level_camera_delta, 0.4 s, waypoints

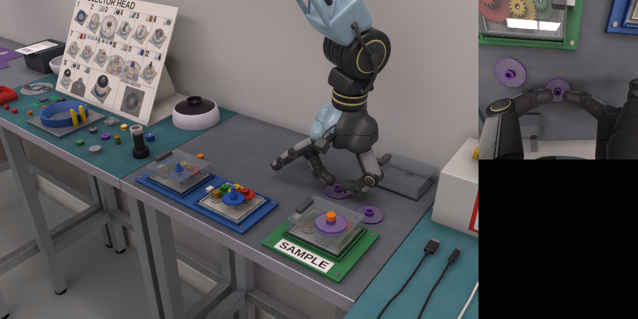R 166 534 769, -4 100 4, -77 -6 63, 15, tips 0 -21 158, 30 125 157, 0 18 160, -30 123 159. Camera 1348, -2 52 86, 100 5 0

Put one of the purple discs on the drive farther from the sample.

R500504500500500500501t500500500i500500500m500501500r500502498
